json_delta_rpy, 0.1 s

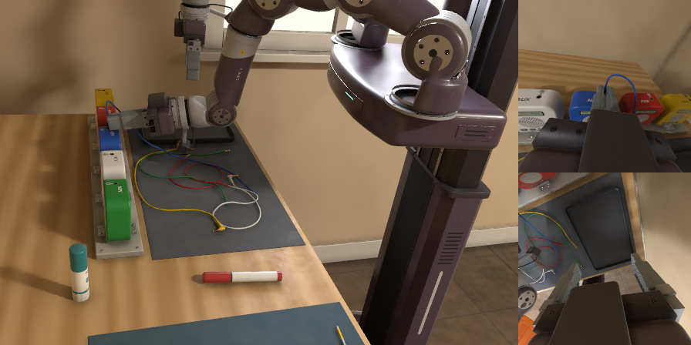R 452 -235 172, 0 0 -100, 0 -100 0, 94. L 616 -17 119, 98 -2 -20, -2 -100 -1, 5. Camera 511 1019 602, -18 -85 -49, -98 14 11

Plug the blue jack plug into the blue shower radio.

{"left": {"position": {"x": -0.5, "y": 0.0, "z": 0.2}, "grip": 0.19}}
